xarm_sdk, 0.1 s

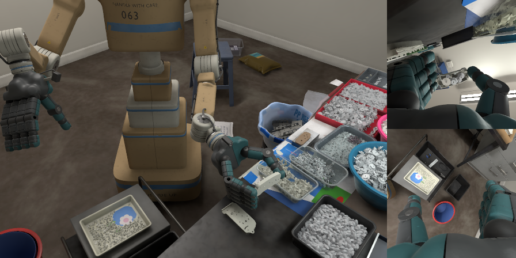R 644 -252 873, 43 22 -87, 89 -26 37, 156, tips 0 -96 181, 43 93 184, 14 93 184, -14 93 184, -43 93 184. L 813 385 819, 79 60 -11, -55 78 30, 79, tips 0 55 180, 43 -51 184, 14 -51 184, -14 -51 184, -43 -51 184. Camera 1357 188 1457, -78 1 -63, 1 100 0
right.set_servo_cartesian([643.6, -252.1, 873.3, 157.0, -18.1, 81.1])
right.set_gripper_position(850)
right.move_thumb(0.0, -95.9, 180.6)
right.move_index(42.7, 93.0, 183.6)
right.move_middle(14.2, 93.0, 183.6)
right.move_ring(-14.2, 93.0, 183.6)
right.move_little(-42.7, 93.0, 183.6)
left.set_servo_cartesian([813.1, 384.6, 818.6, 110.6, 71.5, 146.6])
left.set_gripper_position(431)
left.move_thumb(0.0, 54.6, 180.1)
left.move_index(42.7, -50.6, 183.8)
left.move_middle(14.2, -50.5, 183.8)
left.move_ring(-14.2, -50.6, 183.8)
left.move_little(-42.7, -50.5, 183.8)

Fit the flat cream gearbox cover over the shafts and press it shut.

right.set_servo_cartesian([643.5, -252.0, 873.2, 157.0, -18.0, 81.2])
right.move_thumb(0.0, -95.8, 180.6)
right.move_index(42.7, 92.8, 183.7)
right.move_middle(14.2, 92.8, 183.7)
right.move_ring(-14.2, 92.8, 183.7)
right.move_little(-42.7, 92.8, 183.7)
left.set_servo_cartesian([813.3, 384.8, 817.3, 105.7, 71.9, 141.7])
left.set_gripper_position(350)
left.move_thumb(0.0, 41.7, 179.0)
left.move_index(42.7, -45.1, 183.6)
left.move_middle(14.2, -45.1, 183.6)
left.move_ring(-14.2, -45.3, 183.1)
left.move_little(-42.7, -45.2, 183.1)
